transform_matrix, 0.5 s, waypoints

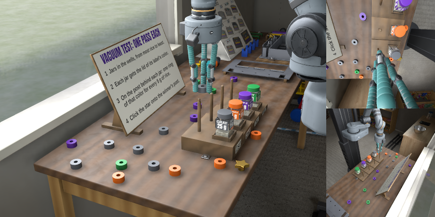R 454 -22 188, 0 -1 -100, -69 -72 0, 29. Base. Camera 71 939 590, 43 -80 -42, -89 -46 -4
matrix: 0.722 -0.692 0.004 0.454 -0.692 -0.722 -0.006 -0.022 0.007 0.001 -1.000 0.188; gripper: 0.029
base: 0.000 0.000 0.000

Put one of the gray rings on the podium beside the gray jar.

matrix: 0.723 -0.691 -0.001 0.456 -0.691 -0.723 -0.001 -0.007 0.000 0.002 -1.000 0.181; gripper: 0.023
